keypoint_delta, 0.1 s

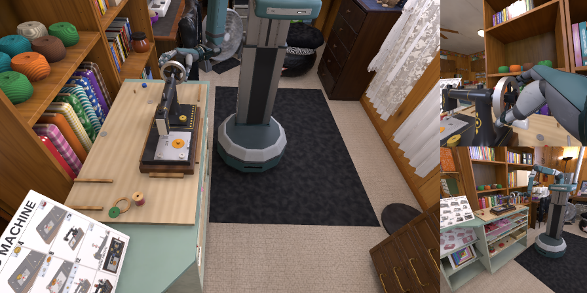R -171 533 862, -32 42 -85, -81 -58 2, 92, tips 13 -5 124, 20 103 125, 4 102 125. Base. Camera 1606, 2 75 66, 100 -2 0

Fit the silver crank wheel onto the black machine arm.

R501500500485491500511507499t503545498i501478504m500478500 B500500500
